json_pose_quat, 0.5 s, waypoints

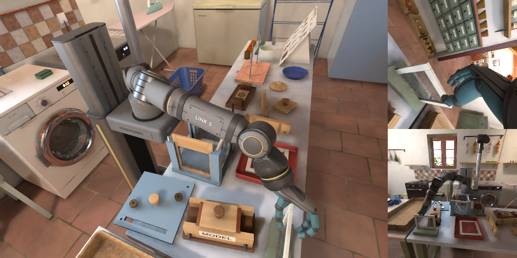R 657 -309 178, 0 -42 -91, 100 0 0, 27, tips 13 19 104, 20 58 105, 5 59 105. Base. Camera 582 -547 659, -37 64 -67, 90 41 -10
{"arm": {"position": [0.657, -0.309, 0.178], "rotation": [0.152, 0.690, 0.691, -0.152], "gripper": 0.027, "thumb": [0.013, 0.019, 0.104], "index": [0.020, 0.058, 0.105], "middle": [0.005, 0.059, 0.105]}, "base": [0.000, 0.000, 0.000]}

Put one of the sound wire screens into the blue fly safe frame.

{"arm": {"position": [0.657, -0.310, 0.152], "gripper": 0.014, "thumb": [0.013, 0.025, 0.104], "index": [0.020, 0.050, 0.105], "middle": [0.005, 0.052, 0.105]}}
